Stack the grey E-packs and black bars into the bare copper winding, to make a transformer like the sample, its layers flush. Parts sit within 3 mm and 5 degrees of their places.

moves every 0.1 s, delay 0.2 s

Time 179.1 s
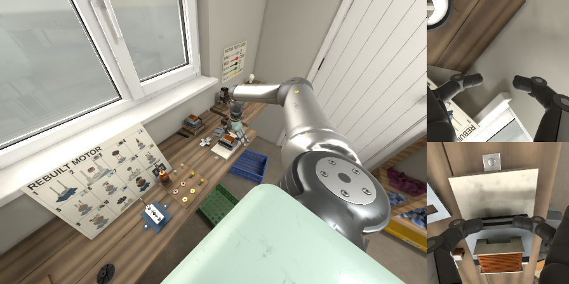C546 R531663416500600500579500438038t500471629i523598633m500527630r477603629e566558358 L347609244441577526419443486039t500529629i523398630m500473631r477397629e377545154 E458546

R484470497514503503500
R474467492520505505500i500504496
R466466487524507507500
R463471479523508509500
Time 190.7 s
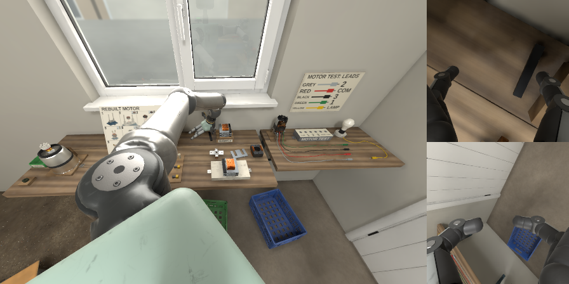C544 R659637215563577514437560451038t500471629i523603629m500527631r477603629e606558132 L485663442472593524589516544112t500566645i523398630m500436647r477397629e472564367 E552543

hold
hold
L499499499
L500502499
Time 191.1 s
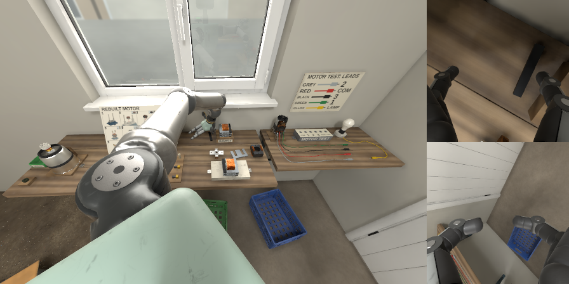C544 R659637215563577514437560451038t500471629i523603629m500527631r477603629e606558132 L486662442472593524589516544112t500566645i523398630m500436647r477397629e472563368 E552543

L503508499
L504510499501499499500
L501509499
L496506498500500500500
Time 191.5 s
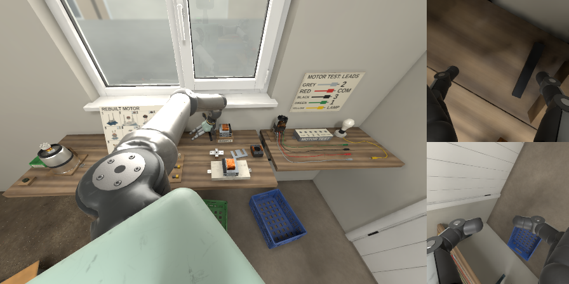C544 R659637215563577514437560451038t500471629i523603629m500527631r477603629e606558132 L487665442472593524588515544112t500566645i523398630m500436647r477397629e474565367 E552543

L492503496
L486501492
L480502489
L476501487t500497500
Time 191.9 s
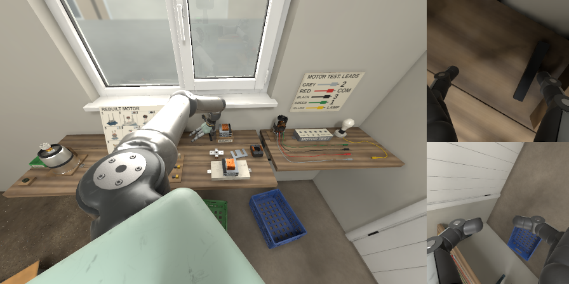C544 R659638215563577514437560451038t500471629i523603629m500527631r477603629e606558132 L485667441472593525588515544113t500567645i523398630m500436647r477397629e472566367 E552543

L474501486
L473501486t500496501
L474500486t500495501
L475501486
